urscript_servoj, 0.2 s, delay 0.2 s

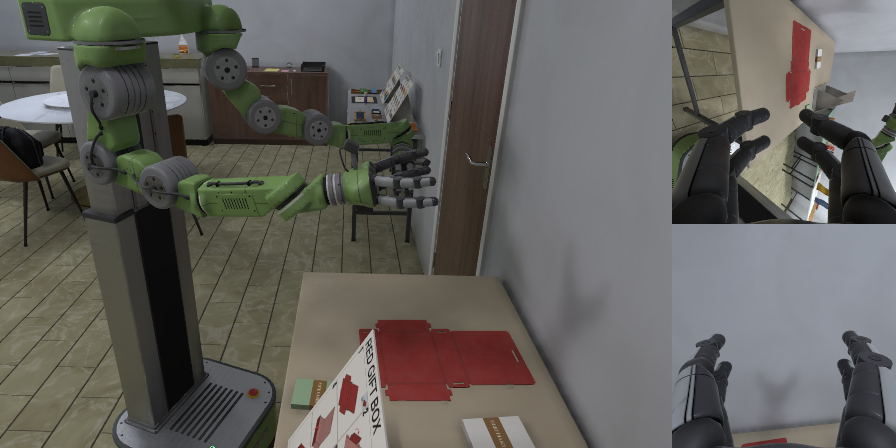R joints 6 -19 88 33 99 -25 10, 738 -168 482, 94 27 20, 29 -96 -4, 126, tips 18 -74 147, 18 74 147, -18 74 147, -18 -74 147. L joints 42 36 25 28 106 -138 129, 573 386 222, 28 -78 -56, 19 -52 83, 32, tips 18 24 147, 18 -24 146, -18 -24 146, -18 24 146. Torso joints 766. Base. Camera 892 -1009 773, -33 85 -42, 93 37 1
servoj([0.0968, -0.3357, 1.5392, 0.5689, 1.7363, -0.4295, 0.1690]) # right
rq_move(0) # right
set_thumb([0.018, -0.074, 0.147]) # right
set_index([0.018, 0.074, 0.147]) # right
set_middle([-0.018, 0.074, 0.147]) # right
set_ring([-0.018, -0.074, 0.147]) # right
servoj([0.7394, 0.6300, 0.4303, 0.4968, 1.8535, -2.4080, 2.2478]) # left
rq_move(190) # left
set_thumb([0.018, 0.024, 0.147]) # left
set_index([0.018, -0.024, 0.146]) # left
set_middle([-0.018, -0.024, 0.146]) # left
set_ring([-0.018, 0.024, 0.146]) # left
set_torso([0.766])
set_base([0.000, 0.000, 0.0000])

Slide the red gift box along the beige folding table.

servoj([0.0376, -0.2285, 1.5213, 0.4641, 1.2738, -0.6329, 0.7113]) # right
servoj([0.7395, 0.6310, 0.4198, 0.5062, 1.8540, -2.4087, 2.2486]) # left
set_thumb([0.018, 0.024, 0.146]) # left
set_index([0.018, -0.024, 0.147]) # left
set_middle([-0.018, -0.024, 0.147]) # left
set_ring([-0.018, 0.023, 0.147]) # left
set_torso([0.767])
set_base([0.000, 0.000, -0.0002])
